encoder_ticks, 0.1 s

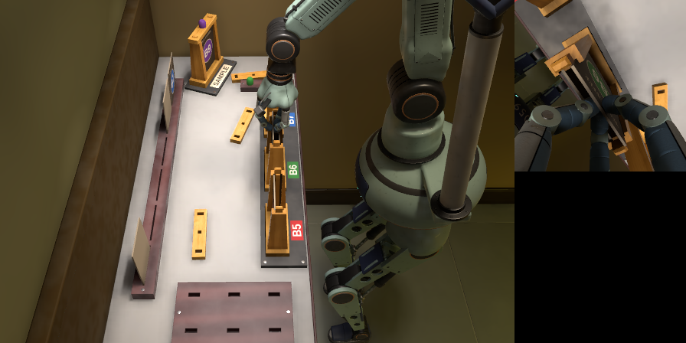R joints 1 -5 137 1 37 57, 297 -6 177, 5 1 -100, 51 -86 2, 1, tips 0 -8 146, 9 5 147, -7 3 146. Torso joints 269. Base. Camera 336 952 1095, 0 -66 -75, -100 0 -1
2064,1986,3602,2059,2475,2698,1,0,-8,146,9,5,147,-7,3,146,269,0,0,2048

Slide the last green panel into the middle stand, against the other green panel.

2064,1997,3609,2059,2454,2697,0,0,-3,144,0,-1,142,0,2,143,269,0,0,2048
